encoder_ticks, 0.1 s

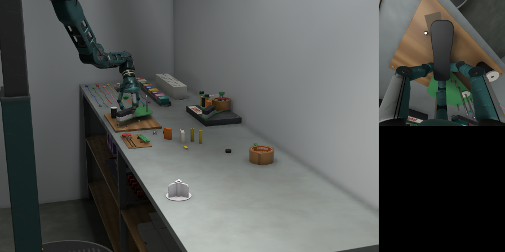R joints -47 28 57 -31 -107 -55, 398 266 875, 1 4 -100, -16 99 4, 29, tips 0 -24 151, 21 12 152, -18 10 151. Torso joints 820. Base. Camera -117 -2298 1526, 29 92 -27, 95 -30 0
1515,2364,2692,1698,833,1422,29,0,-24,151,21,12,152,-18,10,151,820,0,0,2048

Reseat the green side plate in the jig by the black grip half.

1511,2344,2725,1683,844,1379,14,0,3,136,-13,-11,127,14,-8,128,820,0,0,2048
